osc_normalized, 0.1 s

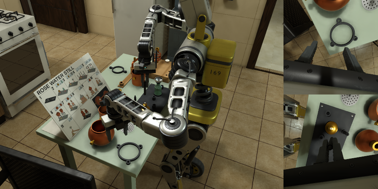R 280 47 172, -11 22 -97, 90 44 0, 11. L 263 408 149, 0 0 -100, -62 -78 0, 66. Base. Camera -114 1033 945, 30 -72 -62, -92 -39 0

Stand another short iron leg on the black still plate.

[-0.061, 0.127, -0.038, 0.000, 0.000, 0.000, 1.00, 0.000, 0.000, 0.000, 0.000, 0.000, 0.000, -0.19, 0.000, 0.000, 0.000]
